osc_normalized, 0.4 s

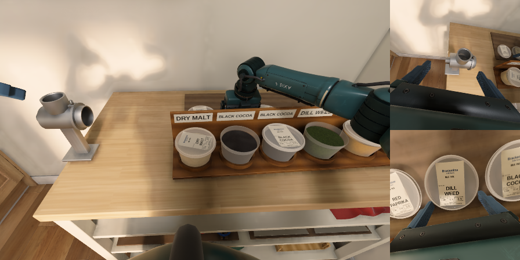R 631 -182 854, 22 0 -98, 3 -100 1, 105. L 418 381 1090, 70 -10 -71, -14 -99 0, 110. Base. Head -2 41. Camera 113 -3 1248, 75 -3 -66, -4 -100 0

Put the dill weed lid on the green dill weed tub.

[0.007, -0.007, 0.330, 0.000, 0.000, 0.000, -0.74, 0.000, 0.000, 0.000, 0.000, 0.000, 0.000, -1.00, 0.000, 0.000, 0.000, 0.000, 0.000]
